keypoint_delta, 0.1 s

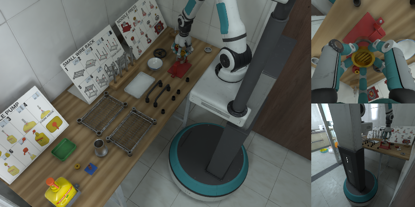R 174 1185 1233, 0 100 0, -74 0 67, 46, tips 0 -31 147, 29 -10 146, 18 25 146, -19 25 146, -29 -10 146. Base. Camera 2093, 1 82 58, 100 -1 0

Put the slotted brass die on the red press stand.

R500520498488500511510500491t500511496i486503494m492489495r509487493l516506492 B500500500
